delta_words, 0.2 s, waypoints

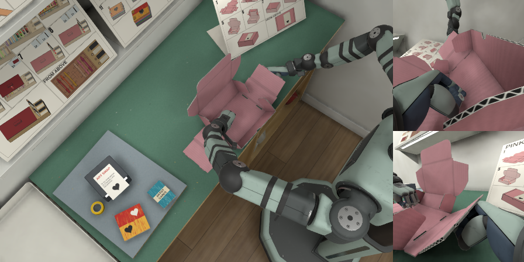R 222 1287 758, -54 56 -63, -82 -19 53, 0, tips 17 37 67, 16 32 101, 5 36 63, -8 33 56. L 78 1306 598, 9 98 17, -46 19 -86, 0, tips 18 -37 68, 15 -40 104, 5 -36 62, -8 -34 55. Base. Camera 2119, -4 92 40, 100 4 0

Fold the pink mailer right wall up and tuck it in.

R left 13 up 20 near 14 tipaway 8 cw 1 tipright 5t500500500i499500500m500500500r500500500 L left 1 down 13 near 1 tipnear 1 ccw 1t500500500i496481504m500500500r500500500 B500500500
